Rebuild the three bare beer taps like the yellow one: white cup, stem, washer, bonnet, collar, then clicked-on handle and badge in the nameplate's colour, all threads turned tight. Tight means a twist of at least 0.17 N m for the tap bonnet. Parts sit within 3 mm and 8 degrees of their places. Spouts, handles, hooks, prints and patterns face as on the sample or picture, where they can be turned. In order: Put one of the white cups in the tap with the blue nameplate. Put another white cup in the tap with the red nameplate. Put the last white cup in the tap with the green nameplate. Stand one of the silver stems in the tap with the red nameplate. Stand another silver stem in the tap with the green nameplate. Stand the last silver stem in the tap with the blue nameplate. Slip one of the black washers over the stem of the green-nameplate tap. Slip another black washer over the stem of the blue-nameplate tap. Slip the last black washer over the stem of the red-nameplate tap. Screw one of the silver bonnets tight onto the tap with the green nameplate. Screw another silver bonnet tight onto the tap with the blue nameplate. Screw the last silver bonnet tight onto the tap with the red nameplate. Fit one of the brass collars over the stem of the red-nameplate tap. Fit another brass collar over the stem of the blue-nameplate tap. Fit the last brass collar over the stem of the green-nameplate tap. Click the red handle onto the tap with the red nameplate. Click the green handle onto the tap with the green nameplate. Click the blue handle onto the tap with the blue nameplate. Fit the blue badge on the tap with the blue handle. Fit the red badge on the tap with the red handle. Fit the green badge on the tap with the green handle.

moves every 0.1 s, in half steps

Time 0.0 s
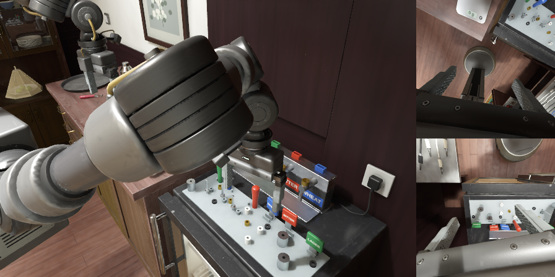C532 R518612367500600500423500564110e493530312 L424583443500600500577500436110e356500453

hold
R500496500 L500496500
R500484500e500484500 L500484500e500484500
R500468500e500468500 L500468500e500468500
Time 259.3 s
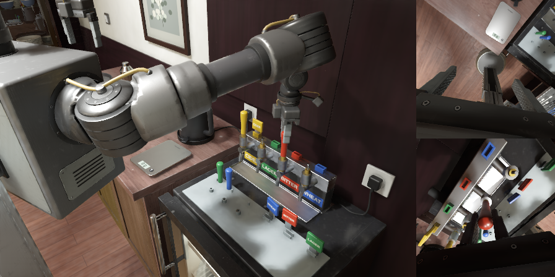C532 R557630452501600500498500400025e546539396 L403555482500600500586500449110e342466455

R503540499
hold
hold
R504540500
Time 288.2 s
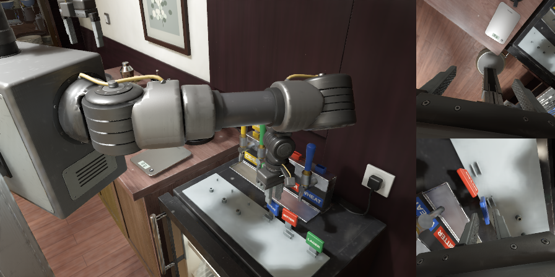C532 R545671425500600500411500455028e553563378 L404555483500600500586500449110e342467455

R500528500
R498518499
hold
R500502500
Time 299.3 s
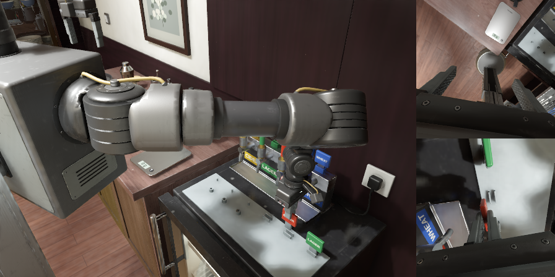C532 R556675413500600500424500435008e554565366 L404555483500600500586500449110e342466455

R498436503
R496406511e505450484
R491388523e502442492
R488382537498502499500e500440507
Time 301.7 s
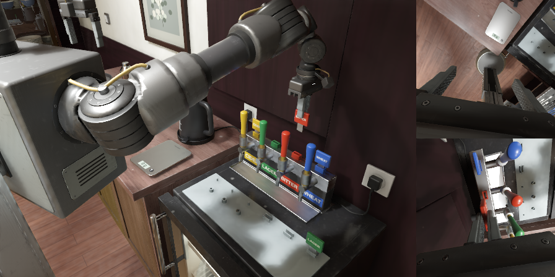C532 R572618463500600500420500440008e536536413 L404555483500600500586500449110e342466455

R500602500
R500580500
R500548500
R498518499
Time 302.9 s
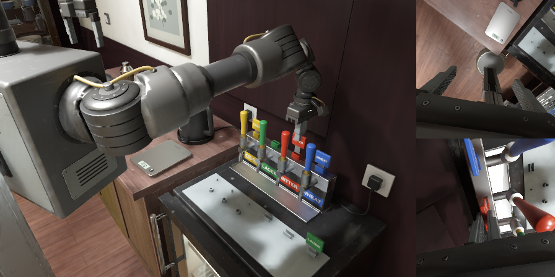C532 R572637463500600500420500440008e537549414 L404555483500600500586500449110e342466455

R498510499
R498510499
R500510500
R500510500
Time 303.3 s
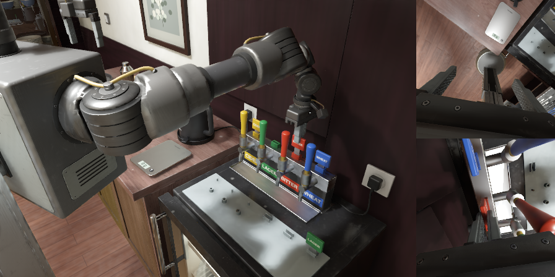C532 R572639463500600500420500440008e537550414 L404555483500600500586500449110e342466455

R500510500
R500510500
R500510500
R500510500
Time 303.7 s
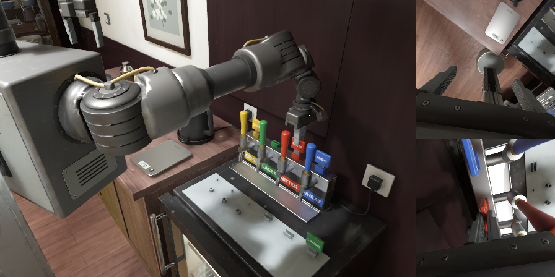C532 R572642463500600500420500440008e537552415 L404555483500600500586500449110e342466455

R500510500e502514497
R498508499e502514497 Le500500500
hold
R502500501500500500500 L502500501e500498500
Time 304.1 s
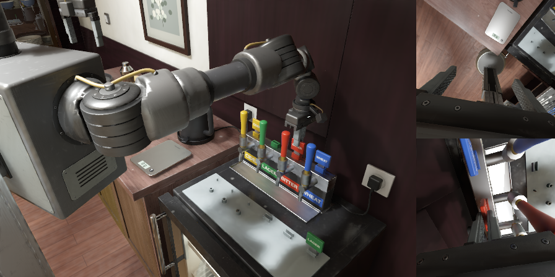C532 R572643463500600500420500440008e537554414 L404554483500600500586500449110e342466455

Re500494500
hold
hold
hold
hold
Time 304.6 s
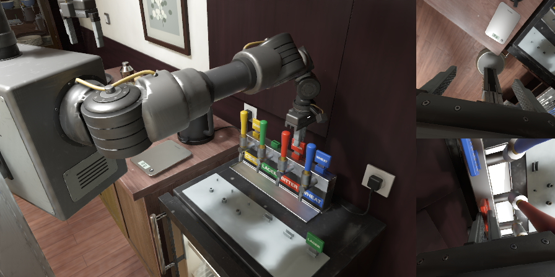C532 R572643463500600500420500440008e537553414 L404555483500600500586500449110e342468454

R499500497500500500519
hold
hold
hold
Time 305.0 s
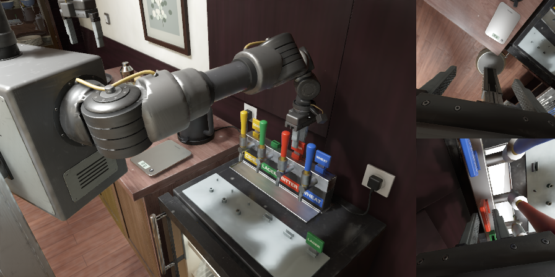C532 R572643463500600500420500440027e537553414 L404555483500600500586500449110e342468454

R500486500
R500464500
R498438499
R496420495
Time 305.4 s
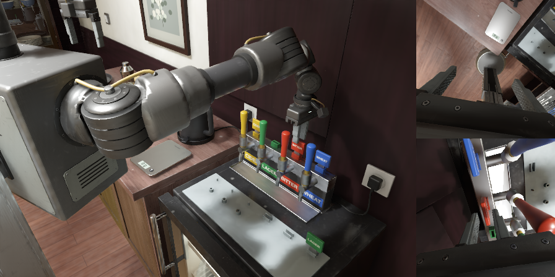C532 R572636463500600500420500440027e538548413 L404555483500600500586500449110e342468454

R490412485
R480418470
R471436453
R464454438
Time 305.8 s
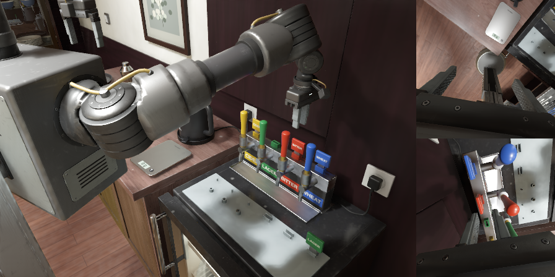C532 R568620457500600500420500440027e542536403 L404555483500600500586500449110e342468454

R456474424
R446490409
R441502402e532492389
R445508399e524492391
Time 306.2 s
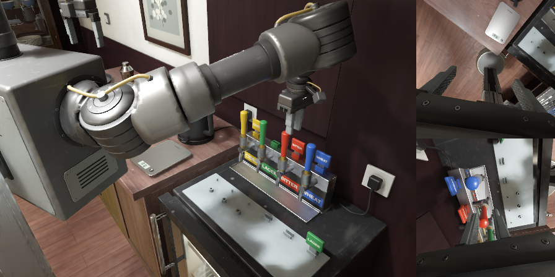C532 R558616439501600500420501440027e549532381 L404555483500600500586500449110e342468454

R456518403e517498403
R471532410499498502500e514512416
R491548416
R508564422
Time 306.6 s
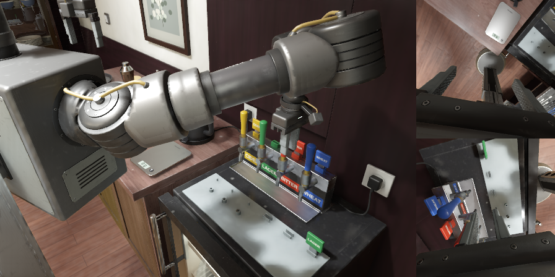C532 R552622420501600501420501439027e552535362 L404555483500600500586500449110e342467454

R525578424
R537590424
R541594425
R541596425e501570443
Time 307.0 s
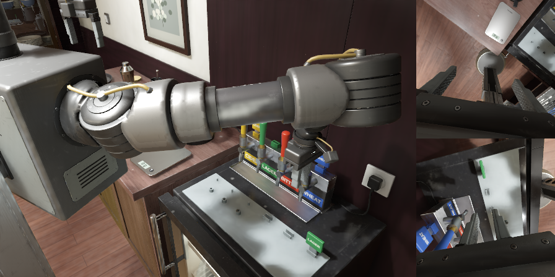C532 R559640405500600500421500439027e554546350 L404555483500600500586500449110e342467454

R540594426e498574443
R541592429e497560452
R534582441e495542469
R522568462e496532486
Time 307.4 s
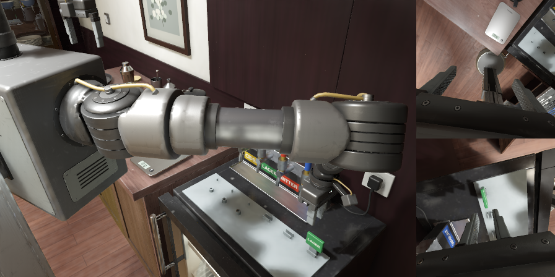C532 R567660390500600500421500439027e553559340 L404555483500600500586500449110e342468454

R510542483e499520497
R503518495e500510500
hold
hold
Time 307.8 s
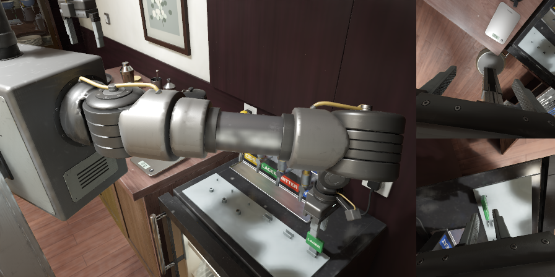C532 R568665388500600500421500439027e553561340 L404555483500600500586500449110e342468454

hold
R499520502e503496515 Le502486508
R500540504
R501546503
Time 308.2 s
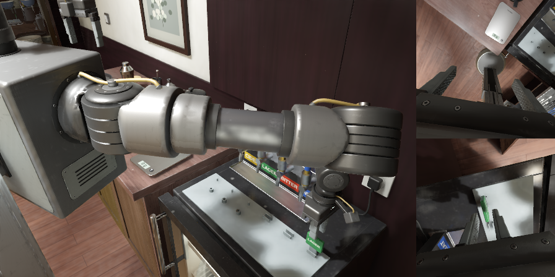C532 R568669388500600500420500439027e554561342 L404555483500600500586500449110e343466455

R501538503
R499524502
R498518499
hold
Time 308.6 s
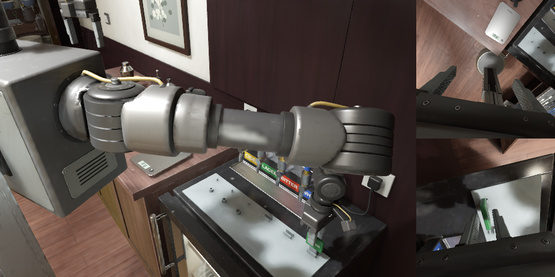C532 R568676388500600500420500439027e554564345 L404555483500600500586500449110e343466455

hold
hold
hold
hold
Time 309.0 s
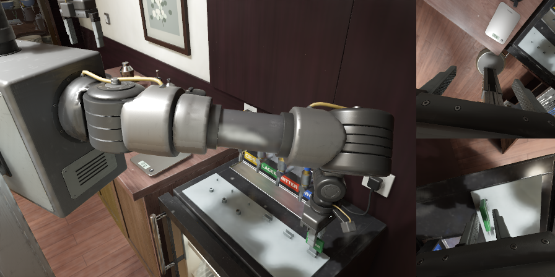C532 R568676388500600500421500439027e554564345 L404555483500600500586500449110e342466455

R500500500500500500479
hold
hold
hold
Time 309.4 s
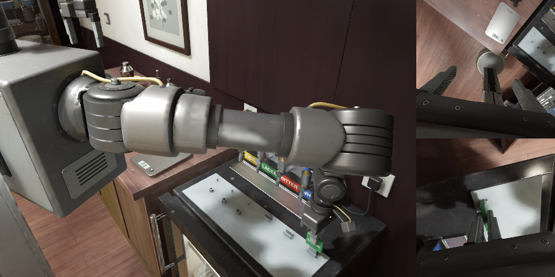C532 R568676388500600500421500439008e554564345 L404555483500600500586500449110e342466455

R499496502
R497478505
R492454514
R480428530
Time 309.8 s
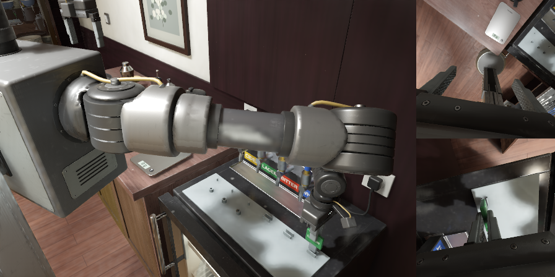C532 R568671390500600500420500439008e554563344 L404555483500600500586500449110e342466455

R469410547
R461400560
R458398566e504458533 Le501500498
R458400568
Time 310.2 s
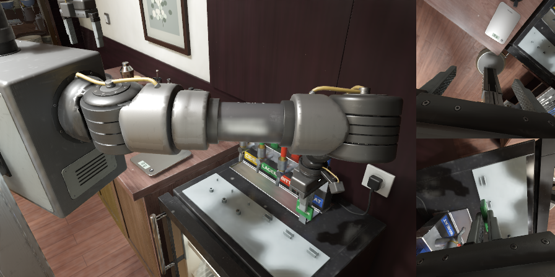C532 R560652401500600501421501439009e554556347 L404555483500600500586500449110e343466455

R458400568499502502504
R457400567499502502504e500440556
R457400567e496422560
R457398567e487408566
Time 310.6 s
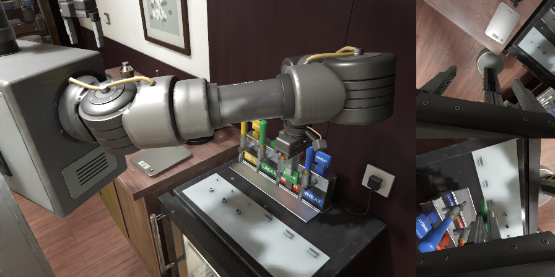C532 R552631415500600500420500440008e554543357 L404555483500600500586500449110e343466455

R457398567e482412563
R459404567e475412559
R463410564e471422557
R473418567e470436559
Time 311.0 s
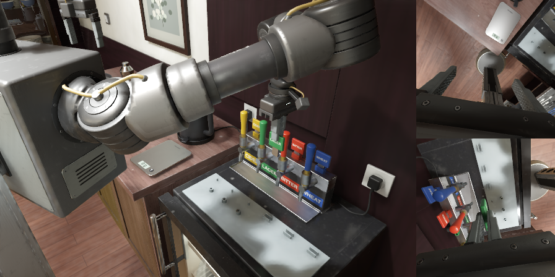C532 R543611429500600500420500440008e549525370 L404555483500600500586500449110e343466455

R482432571e466440563
R497450577e463450569
R511462585e463466576
R523478592
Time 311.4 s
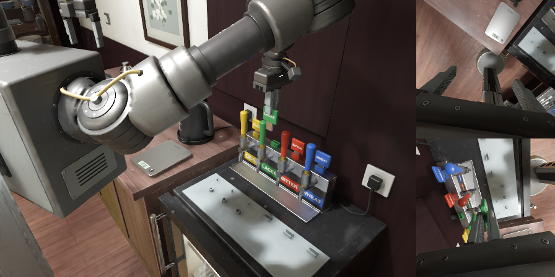C532 R542599445499600500420499440008e542515385 L404555483500600500586500449110e343466455

R534490598
R544498604
R548502609
R543512597
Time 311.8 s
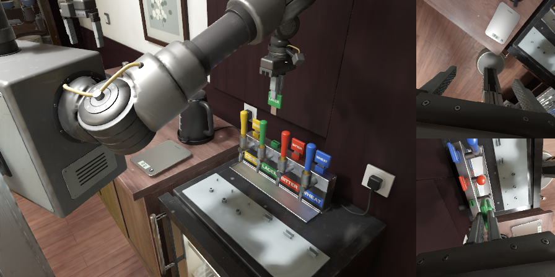C532 R550597466499600500420499440008e532517408 L404555483500600500586500449110e343466455

R536524581
R527538562
R521552544
R516576528
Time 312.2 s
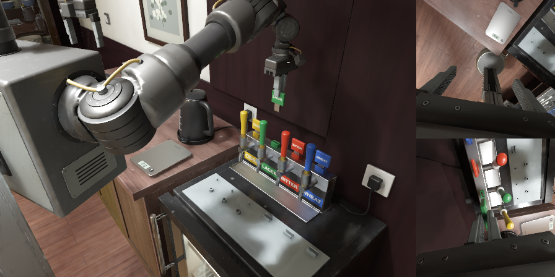C532 R556605480499600500420499440008e521529427 L404555483500600500586500449110e343466455

R512596516
R508610507
R503612502
R501594498
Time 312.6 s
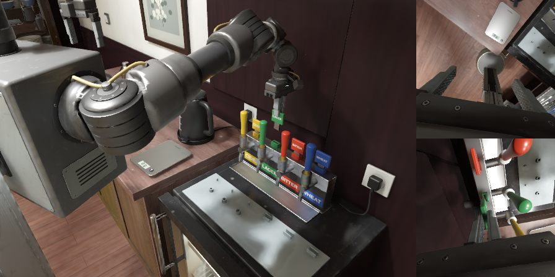C532 R557626483499600500420499440008e522545431 L404555483500600500586500449110e343466455

R500566500
R500532500
R498510499
hold
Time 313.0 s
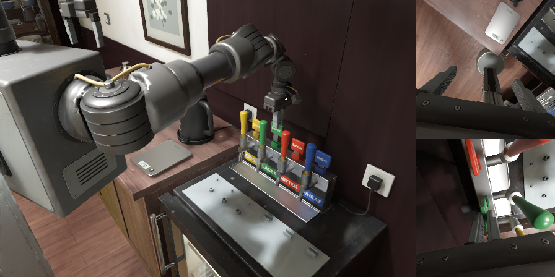C532 R558635483500600500420500440008e522551431 L404555483500600500586500449110e343466455

hold
R501500498
R500504500
R500508500
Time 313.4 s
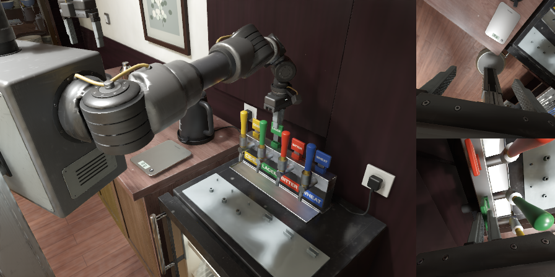C532 R558636483500600500420500440008e522551431 L404555483500600500586500449110e343466455

R498510499
R498510499
R500510500
R500512500
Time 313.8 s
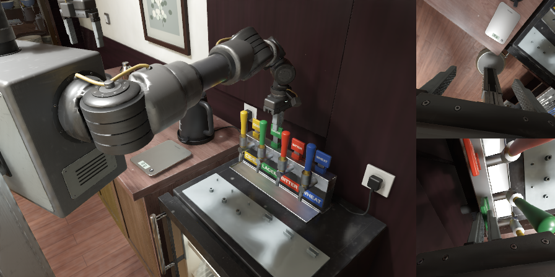C532 R557638482500600500420500440008e522553431 L404555483500600500586500449110e343466455

R500512500
R500510500
R500508500
R500510500
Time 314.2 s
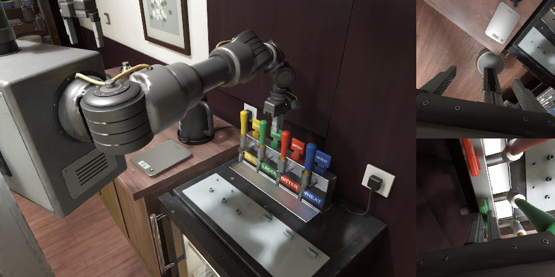C532 R558640483500600500420500440008e522554431 L404555483500600500586500449110e343466455

R500510500
R498510499
R498510499
R500510500
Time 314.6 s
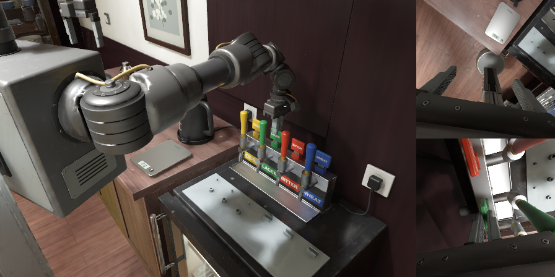C532 R557642482500600500420500440008e522556431 L404555483500600500586500449110e343466455

hold
hold
hold
R503502502500500500500
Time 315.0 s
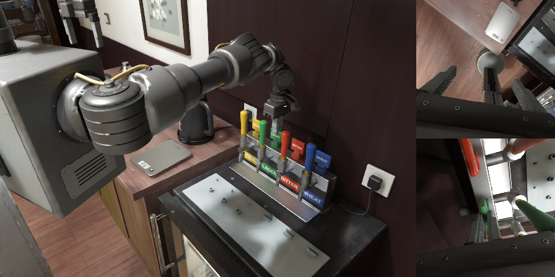C532 R557642482500600500420500440008e521556432 L404555483500600500586500449110e343466455

hold
R502502501
hold
R500500500
